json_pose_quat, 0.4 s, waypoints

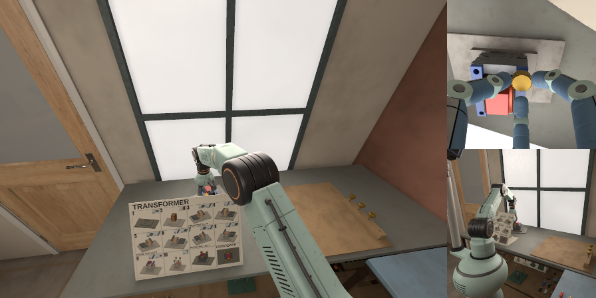R 603 220 120, -1 -1 -100, 5 100 -1, 26, tips 0 -21 147, 19 10 147, -18 10 147. Base. Camera 56 198 734, 84 -11 -53, -13 -99 0
{"arm": {"position": [0.603, 0.220, 0.120], "rotation": [0.003, -0.027, -1.000, 0.004], "gripper": 0.026, "thumb": [0.000, -0.021, 0.147], "index": [0.019, 0.010, 0.147], "middle": [-0.018, 0.010, 0.147]}, "base": [0.000, 0.000, 0.000]}

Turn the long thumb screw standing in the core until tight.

{"arm": {"position": [0.603, 0.220, 0.119], "rotation": [0.004, 0.399, -0.917, 0.000], "gripper": 0.021, "thumb": [0.000, -0.020, 0.147], "index": [0.017, 0.010, 0.147], "middle": [-0.017, 0.010, 0.147]}}
